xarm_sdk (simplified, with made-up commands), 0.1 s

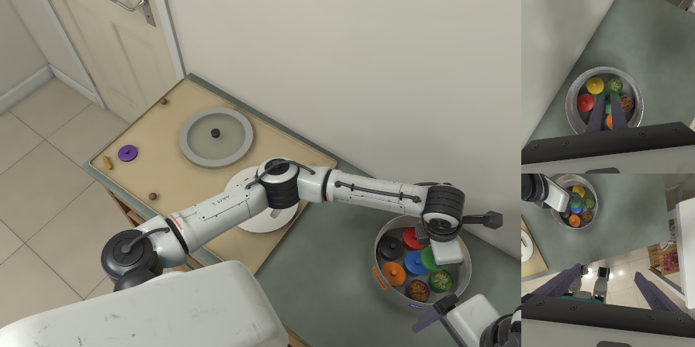R 416 -144 1155, 0 0 -100, 0 -100 0, 128. L 632 27 942, 27 -13 -95, -44 -90 0, 12. Base. Camera 155 -80 1808, 22 48 -85, 89 -46 -3
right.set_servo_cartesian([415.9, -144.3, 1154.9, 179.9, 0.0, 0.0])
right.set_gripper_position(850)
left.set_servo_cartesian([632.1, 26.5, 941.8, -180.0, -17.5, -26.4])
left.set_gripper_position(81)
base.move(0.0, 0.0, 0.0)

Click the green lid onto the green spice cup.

right.set_servo_cartesian([415.7, -144.3, 1155.1, 180.0, 0.0, 0.0])
left.set_servo_cartesian([651.1, -5.7, 934.7, -179.7, -18.6, -28.0])
left.set_gripper_position(2)
base.move(-0.2, 0.0, 0.0)
